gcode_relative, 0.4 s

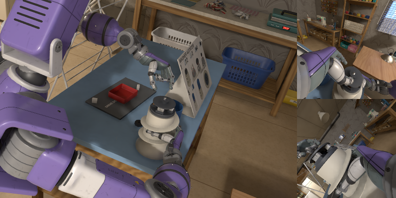R 570 104 116, -25 97 -1, 96 25 10, 96, tips 14 -15 122, 21 105 125, 4 101 127, -13 117 116. L 565 152 264, 0 -71 -71, -100 0 0, 32, tips 15 -14 124, 15 -79 126, 6 -44 74, -10 -40 66. Base. Camera 37 -702 807, 42 75 -52, 91 -39 17

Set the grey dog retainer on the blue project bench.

T1 G91 G1 X0.0 Y0.0 Z0.0 A0.0 B0.0 C0.0 S88.5
T2 G91 G1 X0.2 Y-21.9 Z-22.5 A-0.1 B0.0 C1.5 S21.6
T2 M100 (thumb) -0.3 -4.9 0.0
T2 M100 (index) 0.0 6.1 0.0
